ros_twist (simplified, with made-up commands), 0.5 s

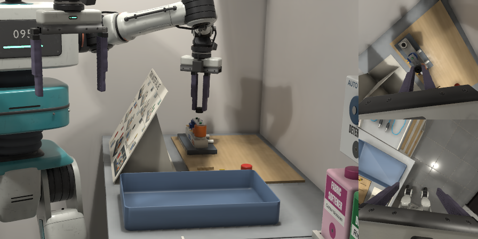R 440 23 332, 0 0 -100, 0 -100 0, 128. L 28 608 154, 0 -1 -100, 76 65 -1, 23. Base. Camera 1617 -382 566, -84 48 -24, 49 87 2

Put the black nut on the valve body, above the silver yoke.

right_twist: {linear: {x: 0.000, y: 0.000, z: 0.000}, angular: {x: 0.00, y: 0.00, z: 0.00}}
right_gripper: {position: 0.128}
left_twist: {linear: {x: -0.006, y: 0.002, z: -0.028}, angular: {x: 0.02, y: 0.00, z: 0.01}}
left_gripper: {position: 0.001}
cmd_vel: {linear: {x: 0.000, y: 0.000}, angular: {z: 0.000}}
